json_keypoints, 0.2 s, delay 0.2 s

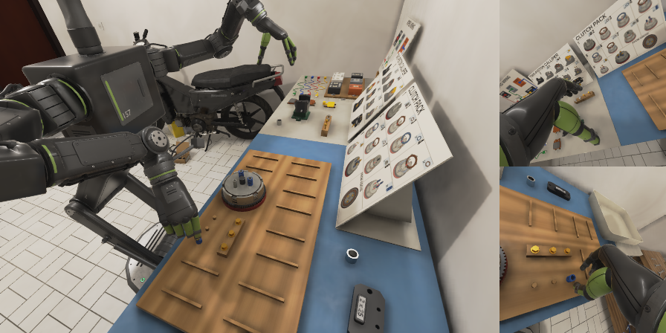R 383 -276 71, 1 0 -100, 72 -70 0, 16, tips 15 25 124, 15 69 125, 7 43 74, -10 40 66, -21 39 60. L 496 292 317, 0 0 -100, -100 0 0, 96, tips 15 12 123, 21 -106 124, 4 -106 125, -13 -107 122, -28 -104 102. Base. Camera 624 -566 505, -23 77 -60, 97 24 -7
{"right": {"points": [381.7, -276.4, 190.8, 369.8, -263.6, 70.8, 395.6, -288.7, 70.9], "thumb": [15.4, 24.9, 124.1], "index": [15.3, 68.8, 125.3], "middle": [6.5, 43.1, 73.5], "ring": [-10.1, 39.7, 66.1], "little": [-21.4, 38.7, 59.7]}, "left": {"points": [495.9, 291.7, 437.1, 437.6, 291.6, 317.2, 553.6, 291.7, 316.9], "thumb": [15.1, 12.0, 123.1], "index": [21.1, -105.7, 124.2], "middle": [4.0, -106.2, 125.3], "ring": [-12.5, -106.9, 121.5], "little": [-28.1, -104.4, 102.2]}, "base": [0.0, 0.0, 0.000]}

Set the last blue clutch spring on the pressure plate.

{"right": {"points": [382.0, -275.1, 185.4, 370.2, -262.5, 65.3, 395.9, -287.5, 65.5], "thumb": [15.4, 24.8, 124.0], "index": [15.3, 69.2, 125.2], "middle": [6.5, 43.3, 73.8], "ring": [-10.1, 39.8, 65.5], "little": [-21.2, 38.7, 59.7]}, "left": {"points": [495.4, 291.8, 437.2, 437.3, 291.8, 317.3, 553.3, 291.8, 317.1]}}
